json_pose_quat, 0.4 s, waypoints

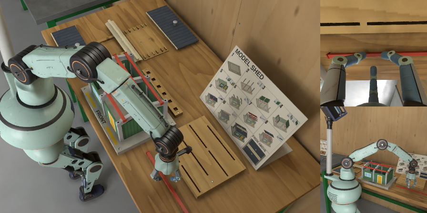R 259 -564 32, -2 -1 -100, -51 -86 2, 40, tips 0 -28 146, 24 14 147, -25 14 147. Base. Camera -35 -1023 1218, 30 51 -81, 87 -50 0
{"arm": {"position": [0.259, -0.564, 0.032], "rotation": [0.006, 0.965, -0.263, -0.010], "gripper": 0.040, "thumb": [0.000, -0.028, 0.146], "index": [0.024, 0.014, 0.147], "middle": [-0.025, 0.014, 0.147]}, "base": [0.000, 0.000, 0.000]}

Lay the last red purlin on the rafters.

{"arm": {"position": [0.270, -0.543, 0.032], "rotation": [0.009, 0.963, -0.270, -0.022], "gripper": 0.024, "thumb": [0.000, -0.023, 0.145], "index": [0.018, 0.011, 0.145], "middle": [-0.018, 0.010, 0.144]}}
